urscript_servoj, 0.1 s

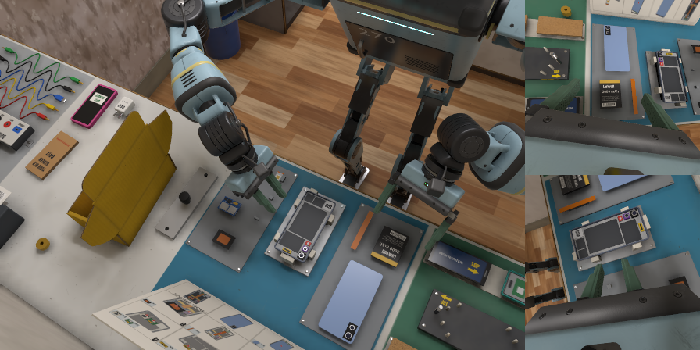R joints 120 35 -97 88 -69 57 -39, 578 -81 921, 6 54 -84, 100 -9 1, 32. L joints 78 43 -42 130 -136 95 48, 523 189 960, 62 -14 -77, -22 -98 0, 110. Torso joints 390. Base. Camera 927 204 1836, -37 -33 -87, -50 86 -11
servoj([2.0881, 0.6109, -1.6847, 1.5297, -1.1982, 0.9963, -0.6815]) # right
rq_move(180) # right
servoj([1.3550, 0.7473, -0.7410, 2.2631, -2.3815, 1.6665, 0.8292]) # left
rq_move(0) # left
set_torso([0.390])
set_base([0.000, 0.000, 0.0000])

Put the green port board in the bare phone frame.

servoj([2.0525, 0.6062, -1.6311, 1.4668, -1.1133, 1.1545, -0.9848]) # right
set_base([0.000, 0.000, -0.0001])
